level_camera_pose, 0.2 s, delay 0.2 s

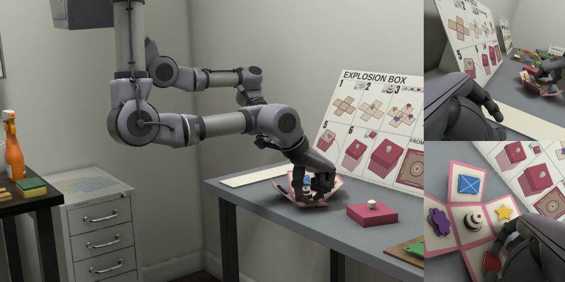R 210 465 1252, 1 98 -21, 81 12 58, 13, tips 16 27 108, 22 64 109, 5 45 64, -12 42 58, -28 40 52. L 139 405 1647, -28 64 -71, -92 4 39, 0, tips 15 -35 124, 21 -58 126, 5 -43 75, -11 -40 66, -27 -38 60. Base. Camera 478, -1 24 97, 100 5 0
R552616563501598479581512558013t500500500i500500500m500500500r500500500l500500500 L535601662472564429408504539000t500500500i500500500m500500500r500500500l500500500 B500500500

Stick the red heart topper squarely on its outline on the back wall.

R552614564501590456581525553000t500505499i500496498m500500501r500499501 L535601662472564429408504539001i500500501r500500499l500500499
